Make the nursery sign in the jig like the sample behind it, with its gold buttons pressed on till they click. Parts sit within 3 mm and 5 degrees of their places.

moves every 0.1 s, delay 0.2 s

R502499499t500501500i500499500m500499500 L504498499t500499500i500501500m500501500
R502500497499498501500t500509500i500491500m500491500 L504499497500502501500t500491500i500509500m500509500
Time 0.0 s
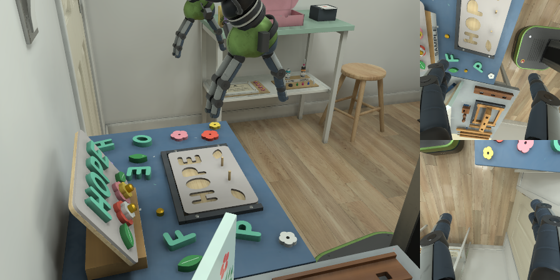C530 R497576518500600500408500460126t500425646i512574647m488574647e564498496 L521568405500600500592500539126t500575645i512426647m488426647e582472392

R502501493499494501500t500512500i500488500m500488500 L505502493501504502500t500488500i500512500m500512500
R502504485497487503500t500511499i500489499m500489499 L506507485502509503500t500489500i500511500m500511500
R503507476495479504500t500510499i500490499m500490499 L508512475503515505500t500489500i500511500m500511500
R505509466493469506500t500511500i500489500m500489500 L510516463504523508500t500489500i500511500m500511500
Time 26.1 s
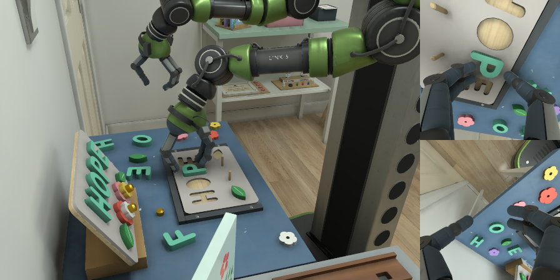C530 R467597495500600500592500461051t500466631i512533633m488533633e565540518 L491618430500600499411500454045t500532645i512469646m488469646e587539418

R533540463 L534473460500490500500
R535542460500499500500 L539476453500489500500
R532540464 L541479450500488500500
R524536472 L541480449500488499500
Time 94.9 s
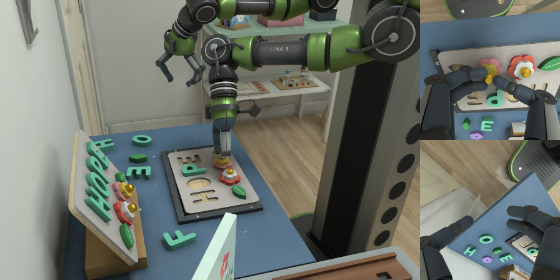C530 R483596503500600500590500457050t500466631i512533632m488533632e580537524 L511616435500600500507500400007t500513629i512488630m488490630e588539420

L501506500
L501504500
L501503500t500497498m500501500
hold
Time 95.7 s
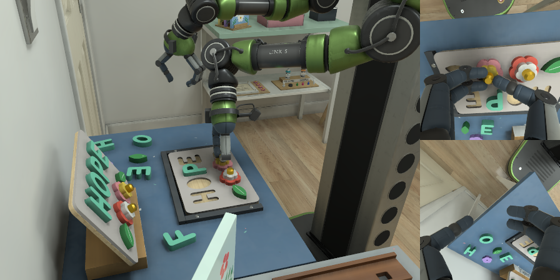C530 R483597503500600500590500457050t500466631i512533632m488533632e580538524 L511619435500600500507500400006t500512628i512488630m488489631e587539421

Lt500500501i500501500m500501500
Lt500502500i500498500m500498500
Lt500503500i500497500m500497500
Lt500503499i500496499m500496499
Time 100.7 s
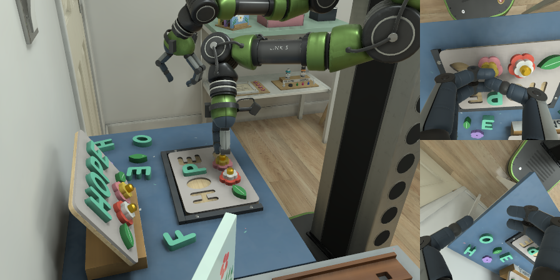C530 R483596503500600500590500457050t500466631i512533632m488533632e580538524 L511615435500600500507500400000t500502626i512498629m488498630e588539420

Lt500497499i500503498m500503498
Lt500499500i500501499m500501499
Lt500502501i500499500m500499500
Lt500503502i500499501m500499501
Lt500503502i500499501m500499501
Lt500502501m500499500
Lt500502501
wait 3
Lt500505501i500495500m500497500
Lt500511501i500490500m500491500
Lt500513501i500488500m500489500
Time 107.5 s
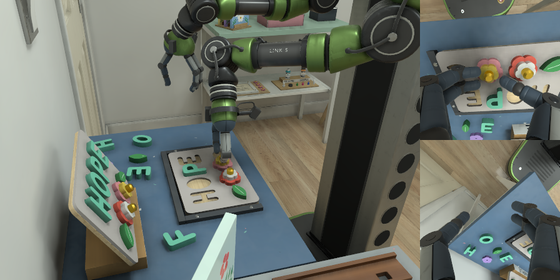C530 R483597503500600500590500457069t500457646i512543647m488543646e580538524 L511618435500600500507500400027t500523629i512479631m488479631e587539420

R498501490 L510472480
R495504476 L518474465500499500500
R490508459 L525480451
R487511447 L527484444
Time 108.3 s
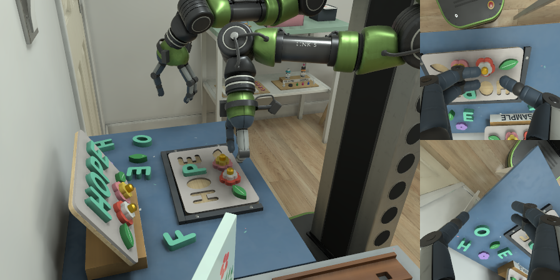C530 R479600487500600500590500457070t500456646i512543647m488543646e569540523 L520606416500600501508501400027t500523629i512479631m488479631e602541414

R485513437 L529487442499499500500
R484513437499499500500 L529487442
R484513437 L529487442499499500500
R484513436 L528487443
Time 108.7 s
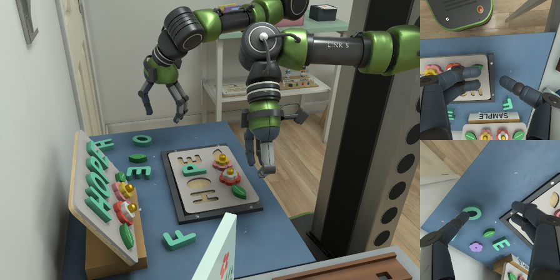C530 R473605466500600501591500458070t500456646i512543647m488543646e555541514 L528602396500600501509501400027t500523629i512479631m488479631e613540415

R484513437 L525488449
R484513438 L521490457
R486514447500499500500 L515493471
R490516459
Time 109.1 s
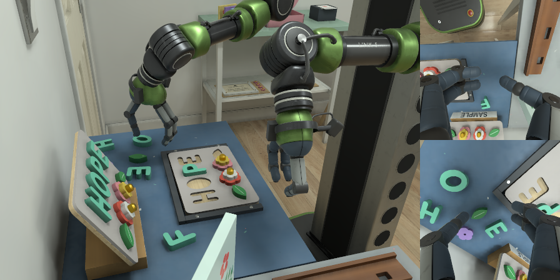C530 R467610445500600500591500459070t500456646i512543647m488543646e542538499 L537598377500600501510501400027t500523629i512479631m488479631e618539420

R495513475
hold
hold
hold
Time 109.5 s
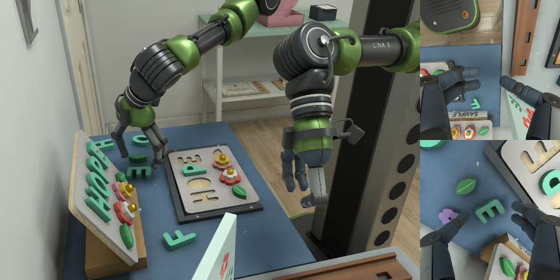C530 R463615430500600501591500459070t500456646i512543647m488543646e532532485 L540596370500600501510501400027t500523629i512479631m488479631e618539422

hold
hold
R500500501
hold
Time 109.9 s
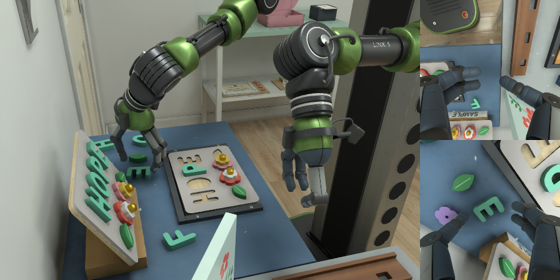C530 R463615429500600500591500459070t500456646i512543647m488543646e531531484 L541596370500600500510500400027t500523629i512479631m488479631e618539422

R499505501500498500500
R497511501500496500500
R497516501
R498517500499497501500
R499513500
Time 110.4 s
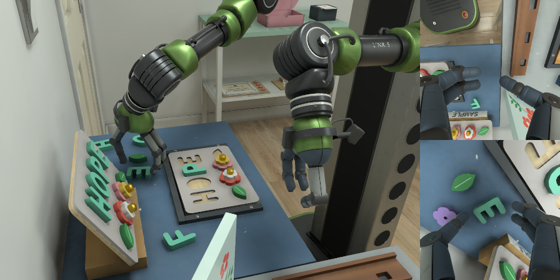C530 R462618429500600501592500462070t500456646i512543647m488543646e531531484 L541596370500600500510500400027t500523629i512479631m488479631e618539422

R500508501
R500502501500500500500
hold
hold
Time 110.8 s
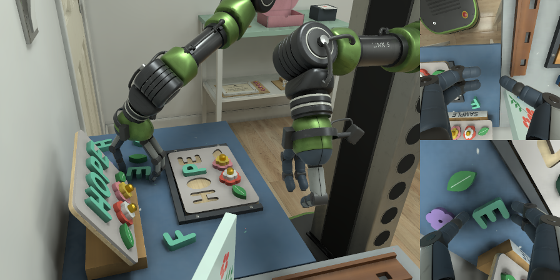C530 R461622429500600500593500463070t500456646i512543647m488543646e529530482 L540596370500600500510500400027t500523629i512479631m488479631e618539422

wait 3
R500499501
hold
hold
Rt500505500i500495500m500495500
hold
Rt500505500i500495500m500495500
Rt500505500i500495500m500495500
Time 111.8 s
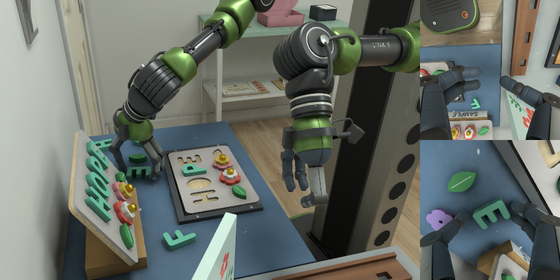C530 R461622429500600500593500463068t500457646i512542647m488542646e529529482 L540596370500600500510500400027t500523629i512479631m488479631e618539422

Rt500505500i500495500m500495500
Rt500505500i500495500m500495500
Rt500505500i500495500m500495500
Rt500502499i500499499m500499500
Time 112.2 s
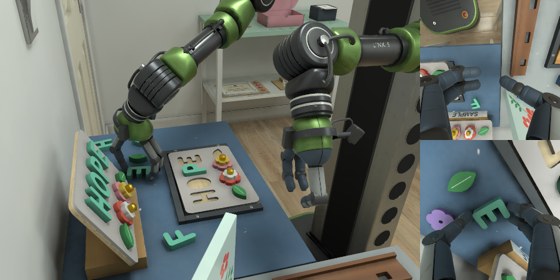C530 R461622429500600500593500463056t500463646i512536647m488536646e529529482 L540596370500600500510500400027t500523629i512479631m488479631e618539422

Rt500507499i500495499m500496500
Rt500512497i500491498m500493499
R501496501500502500500t500514497i500489498m500490498
R503487502500508500500t500514497i500487498m500490498
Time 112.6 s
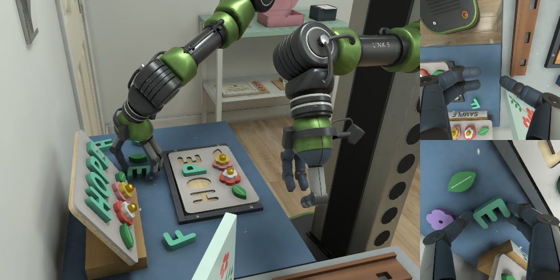C530 R461622429500600500593500463053t500465645i512535647m488534647e529529482 L540596370500600500510500400027t500523629i512479631m488479631e618539422

R506480503500516500500i500484497m500494499
R511483505500527500500i500483497m500498500
R514490506500537500500i500482497
R516496507500542500500
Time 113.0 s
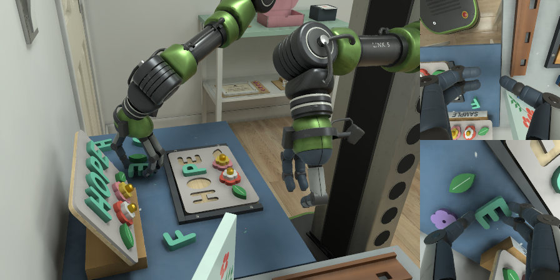C530 R462619430500600500590500457046t500468645i512536647m488527645e530530483 L540596370500600500510500400027t500523629i512479631m488479631e618539422

R516498506500545500500
R516498507500545500500i500483497
R516498507501545500500
R516498508501545500500
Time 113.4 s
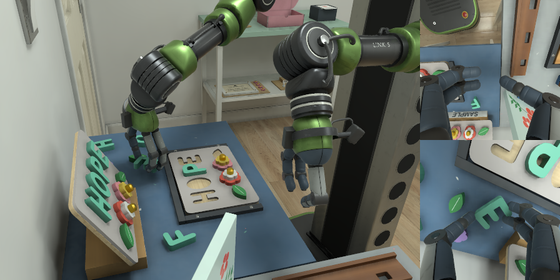C530 R466617431500600499563500422047t500468645i512536647m488527646e529528480 L541596370500600500510500400027t500523629i512479631m488479631e618539422

R516498508500545499500
R516498508500545499500
R516498507498544500500
R516499507492541504500
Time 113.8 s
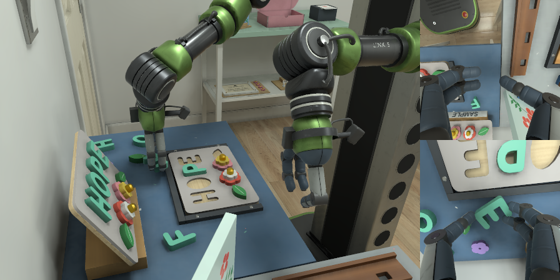C530 R472616433499600500517500401047t500468645i512536647m488527646e526526477 L540596370500600500510500400027t500523629i512479631m488479631e618539422

R516499508487539508500
R516499509485539509500
R516498509485541506500 L501499501
R516498508487543502500
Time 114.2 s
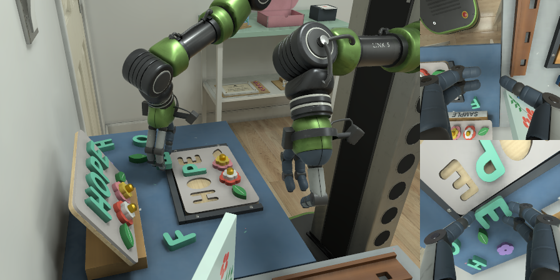C530 R477616435495600494470493405047t500468645i512536647m488527646e528529482 L540596370500600500510500400027t500523629i512479631m488479631e618539422

R516499508489543497500
R516499507492543494500
R516499507495543491500
R515498507499543489500
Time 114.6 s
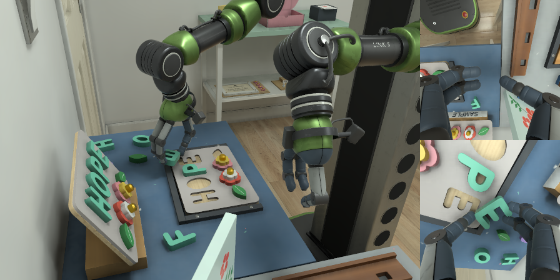C530 R481616437484597484431478432047t500468645i512536647m488527646e536535494 L541596370500600500510500400027t500523629i512479631m488479631e618539422

R515498506503543487500
R514498506507542485500
R513500505509539486500
R511504504508533489500
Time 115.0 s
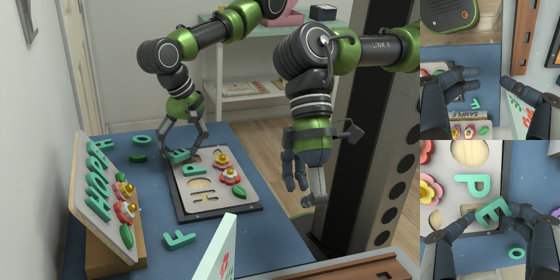C530 R486615439488599488405485473047t500468645i512536647m488527646e538537498 L540596370500600500510500400027t500523629i512479631m488479631e618539422

R509508504505525493500
R506507503502515497500
hold
R502501501
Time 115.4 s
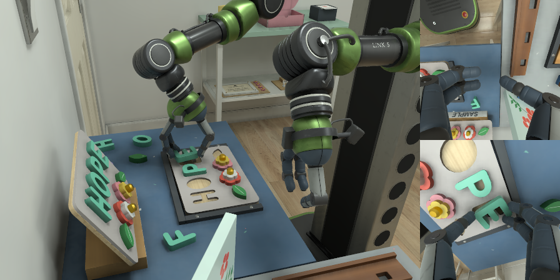C530 R490617441499600500401499512047t500468645i512536647m488527646e536536497 L540596370500600500510500400027t500523629i512479631m488479631e618539422

hold
hold
R502500501500504500500
R504501502500507500500
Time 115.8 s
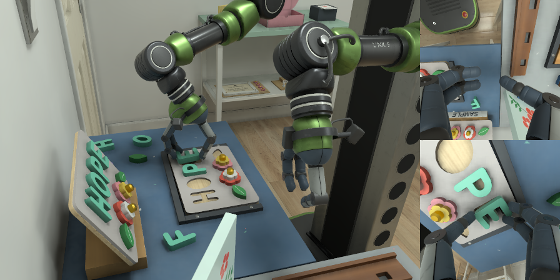C530 R491618441500600500402500518047t500468645i512536647m488527646e537536498 L541596370500600500510500400027t500523629i512479631m488479631e618539422

R504503502500507500500
R503504502
R501505501
R500505501
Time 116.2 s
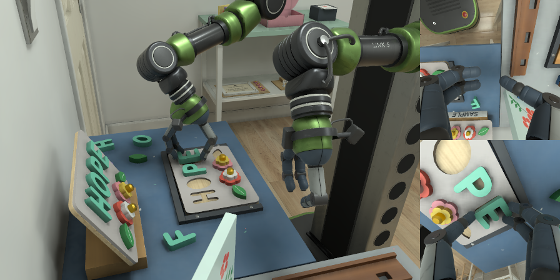C530 R492618441500600500403500524047t500468645i512536647m488527646e538537499 L540596370500600500510500400027t500523629i512479631m488479631e618539422

hold
Ri500485498
R501502501
hold
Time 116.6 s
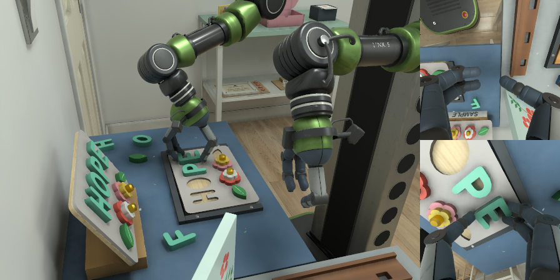C530 R492620441500600500403500525047t500468645i512536647m488527646e537537499 L541596370500600500510500400027t500523629i512479631m488479631e618539422

hold
R501501501t500506499i500493499m500499500
R501500501t500501500i500499500m500499500
Rt500498500i500501500m500502500
R501499500t500497500i500503500m500503500
R501497500t500497500i500504500m500505500
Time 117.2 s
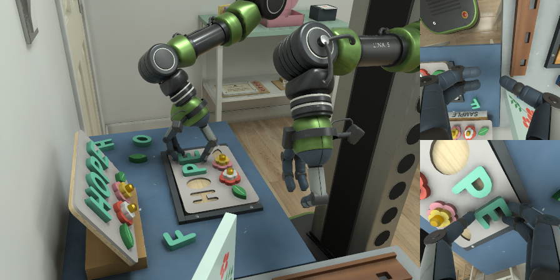C530 R492620441499600500403499525048t500467645i512537646m488527646e538537499 L541596370500600500510500400027t500523629i512479631m488479631e618539422

R500494501500501500500t500493500i500507500m500512500
R496483502500502500500i500507500m500514501
R489474505500505501500i500503500m500510501
R473476510499512502500i500498500m500503500
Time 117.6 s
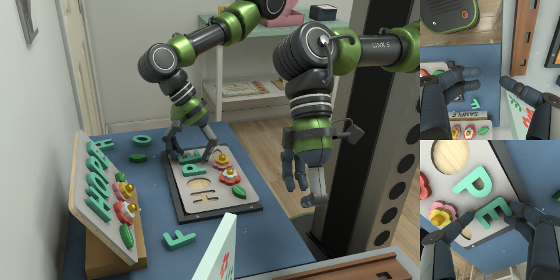C530 R492619441500600500403500525057t500463645i512541646m488532646e538537499 L540596370500600500510500400027t500523629i512479631m488479631e618539422

R457485516498519502500i500496500
R445494520498524503500m500499500
R439499521498527503500
R438500522497527503500
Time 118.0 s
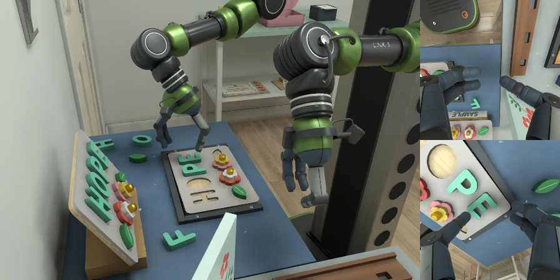C530 R485612444498600499407499536066t500459645i512543647m488541646e537537501 L541596370500600500510500400027t500523629i512479631m488479631e618539422

R438500522497527503500
R439500522497527503500
R439501522497528503500
R439501522496528503500
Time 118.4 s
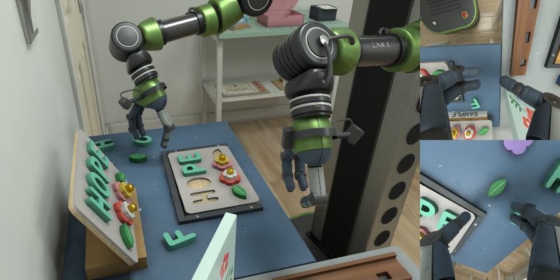C530 R462612452495600497424498565065t500459645i512541647m488540646e526534501 L540596370500600500510500400027t500523629i512479631m488479631e618539422

R441501521496526503500
R451505518497521503500
R464508513498516502500
R479507508
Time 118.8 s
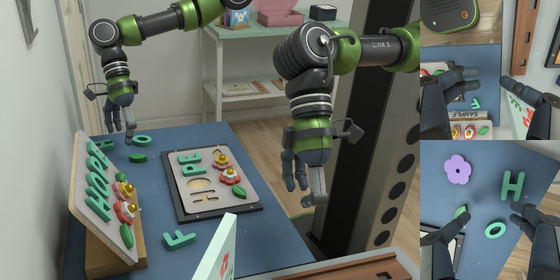C530 R445613458492600495444499583065t500459645i512541647m488540646e517530502 L540596370500600500510500400027t500523629i512479631m488479631e618539422

hold
R498501501
R501500500500501501500
hold
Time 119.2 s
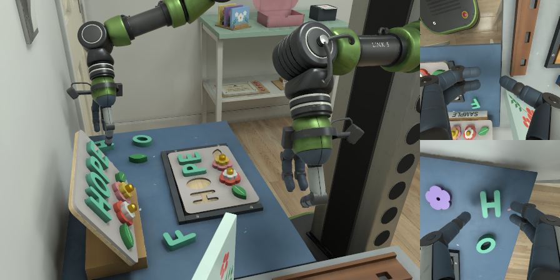C530 R435615461490599495457500590065t500459645i512541647m488540646e510526502 L540596370500600500510500400027t500523629i512479631m488479631e618539422

R501499500
hold
R500503499t500505500i500495500m500495500
R497510497
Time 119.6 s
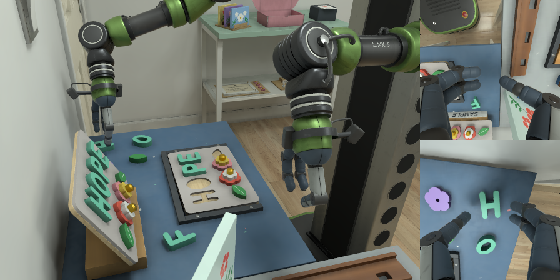C530 R435615461489599495457500590065t500459645i512541647m488540646e510526502 L540596370500600500510500400027t500523629i512479631m488479631e618539422

R496515496t500505500i500495500m500495500
R496517497t500504500i500495500m500496500
R498514499t500504500i500497500
Rt500502500i500497500
